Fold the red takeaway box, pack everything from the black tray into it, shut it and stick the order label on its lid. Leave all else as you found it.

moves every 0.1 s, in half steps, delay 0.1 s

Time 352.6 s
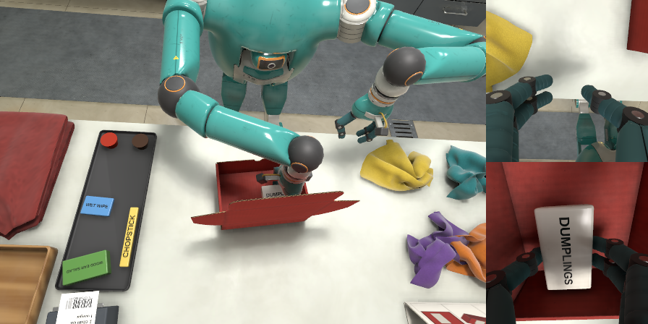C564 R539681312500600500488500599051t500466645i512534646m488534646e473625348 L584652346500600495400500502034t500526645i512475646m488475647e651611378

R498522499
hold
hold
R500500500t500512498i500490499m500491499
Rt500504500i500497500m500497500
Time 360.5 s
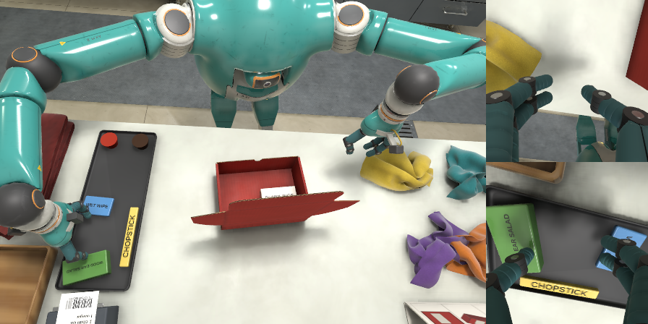C564 R417673280500600500472500596080t500451646i512548647m488548647e401617352 L588652336500600495401500489034t500526645i512475646m488475647e649611376

R515478455
R508486472
R502496491
hold
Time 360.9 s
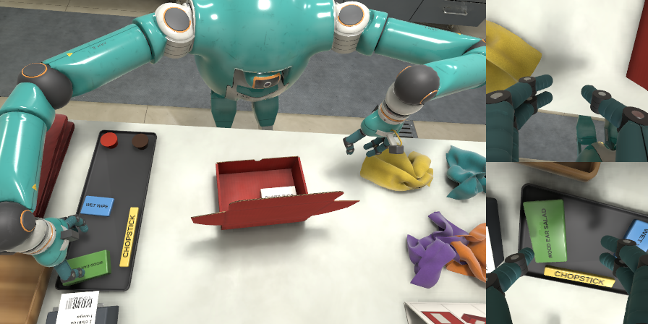C564 R419668272500600500472500596080t500451646i512548647m488548647e406618346 L588652335500600495401500489034t500526645i512475646m488475647e649611376

hold
R493504496t500496500i500504500m500504500
R488510492500502500500t500488500i500512500m500512500
R494520495t500484500i500516500m500516500
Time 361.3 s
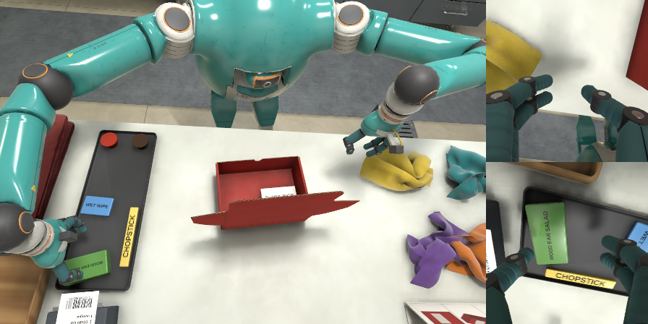C564 R418669271500600500473500596089t500446646i512552647m488552647e406618345 L588652336500600495401500489034t500526645i512475646m488475647e649611376

R498530499
R500536500
R498538499
R498536499
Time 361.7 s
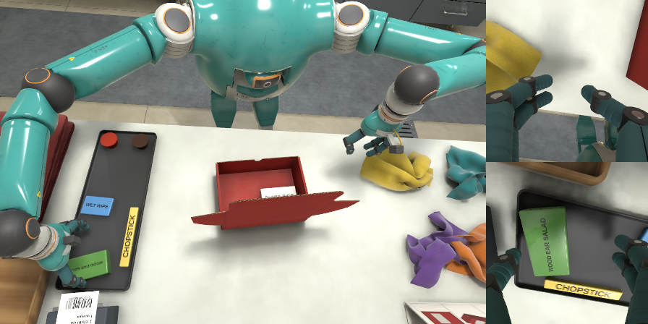C564 R417677271500600500473500596112t500435646i512564647m488564647e406621345 L588652336500600495401500489034t500526645i512475646m488475647e649611376

R500532500i500501500
R500518506
R499506510
R500500516
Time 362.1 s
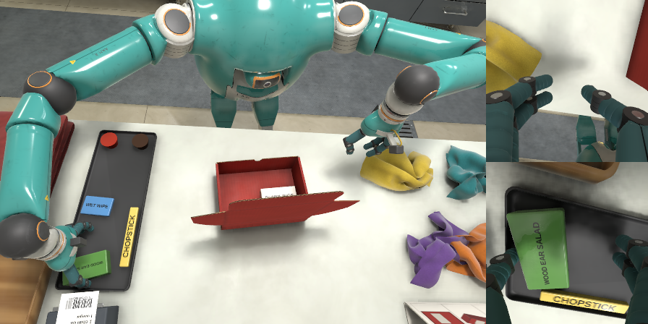C564 R417681273500600500473500596114t500434646i512565647m488564647e405623346 L588652335500600495401500489034t500526645i512475646m488475647e649611376

R501500517
R500500518
R500500521
R500500518
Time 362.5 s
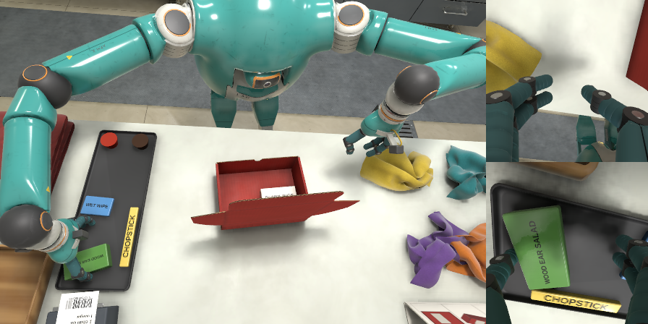C564 R417681277500600500473500596114t500434646i512565647m488564647e402622350 L588652335500600495401500489034t500526645i512475646m488475647e649611376

R501500511
R505500494
R507502477
R506504468
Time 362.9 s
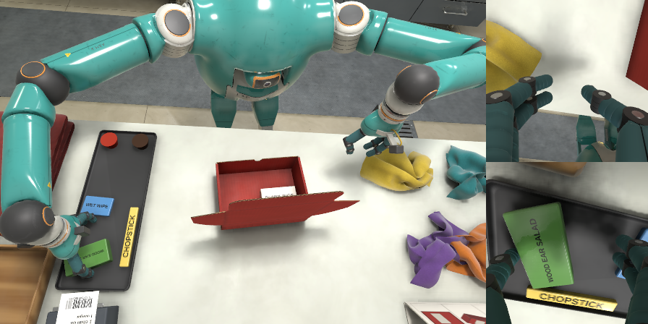C564 R418682276500600500473500596114t500434646i512565647m488564647e402622349 L588652336500600495401500489034t500526645i512475646m488475647e649611376

R506504468
R506504481
hold
hold
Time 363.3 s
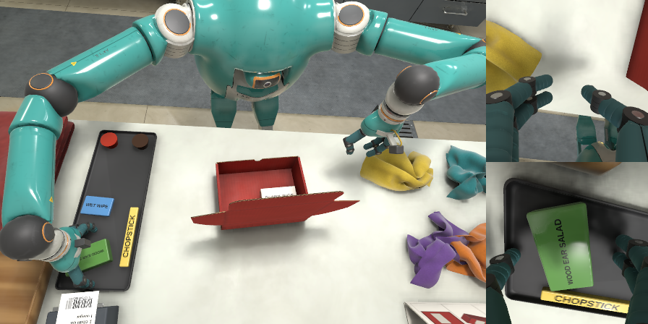C564 R419682271500600500473500596114t500434646i512565647m488564647e406624345 L588652335500600495401500489034t500526645i512475646m488475647e649611376

hold
hold
R497500497500486500500t500509500i500492500m500492500
R494500495500474500500t500512500i500489500m500489500
R495500496500480500500t500511500i500489500m500489500
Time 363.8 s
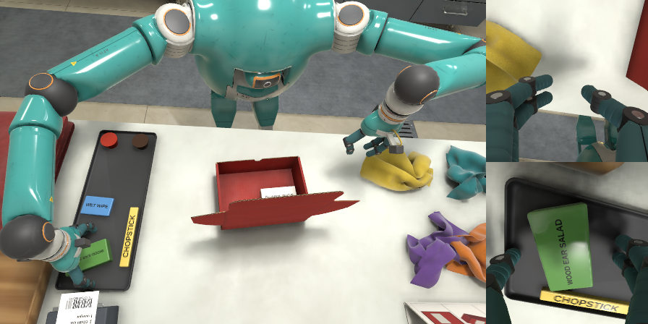C564 R419682271500600500466500594104t500439646i512561647m488560647e406624345 L588652335500600495401500489034t500526645i512475646m488475647e649611376

Rt500506500i500489500m500489500
Rt500504500i500488500m500489500
Rt500504500i500489500m500489500
Rt500506500i500488500m500489500
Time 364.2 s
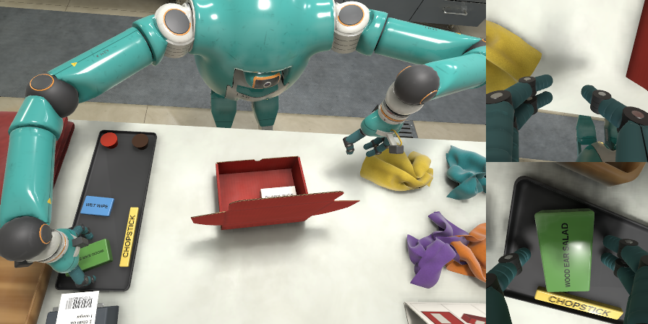C564 R418682271500600500461500592082t500448646i512546647m488546647e406624345 L588652336500600495401500489034t500526645i512475646m488475647e649611376

R500496500t500508500i500488500m500488500
R502474501t500509500i500488500m500488500
R502448501t500509500i500495500m500495500
R506430505t500509500i500495500m500495500
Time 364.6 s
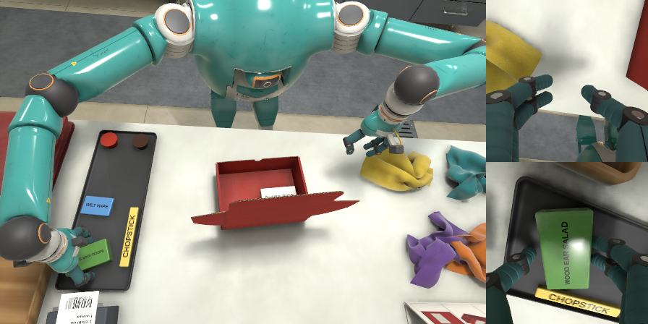C564 R419678271500600500461500592059t500457646i512533647m488533647e406622345 L588652335500600495401500489034t500526645i512475646m488475647e649611376

R514424512500502500500t500511500i500496500
R539436531500504500500t500502499i500496499m500496499e486466517
R567454551500506500500t500506498i500492498m500492498
R583470566500508500500t500502500i500499500m500499500
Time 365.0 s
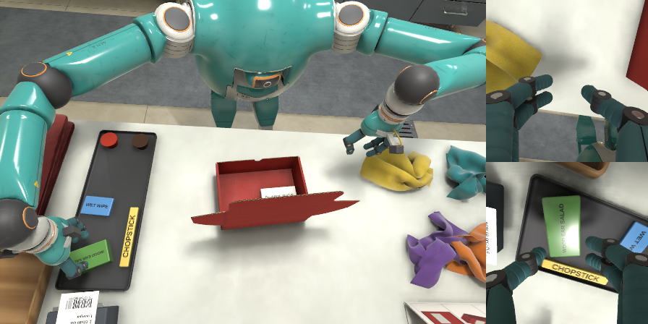C564 R425663276500600499463500593046t500466645i512529646m488529646e404615348 L588652335500600495401500489034t500526645i512475646m488475647e650611376

R590484571501508498500t500508499i500497499m500497499
R592486570501508498500t500502501i500503501m500503501
R592486570501510498500
R591484572503510497500
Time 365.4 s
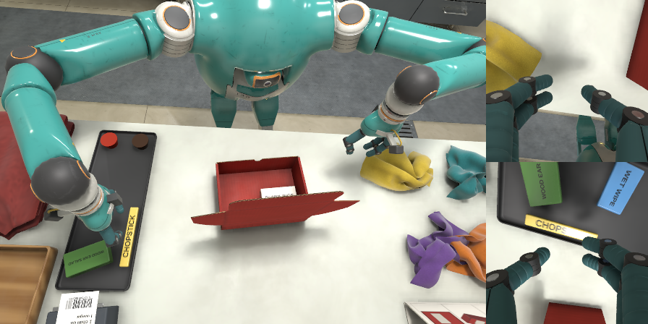C564 R444659291499600499469501595039t500471645i512527646m488527646e401613352 L588652336500600495401500489034t500526645i512475646m488475647e650611376

R592484570504508498500
R598488564503508500500e524492475
R602492555501510498500e531496466
R609498535501510498500e554502446
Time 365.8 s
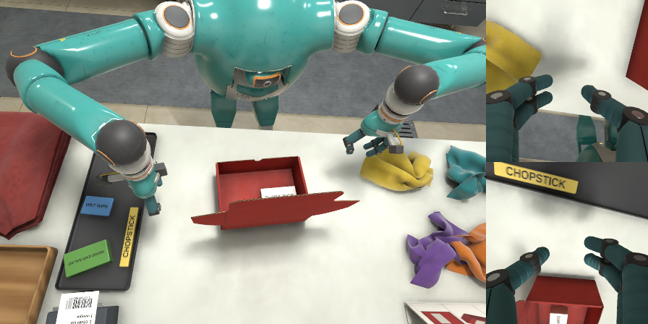C564 R468656308499600499476501597041t500470646i512528647m488529647e406611347 L588652336500600495401500489034t500526645i512475646m488475647e649612376

R615504513501508498500
R617508502501508498500
R616510499501508498500
R611508499501508498500
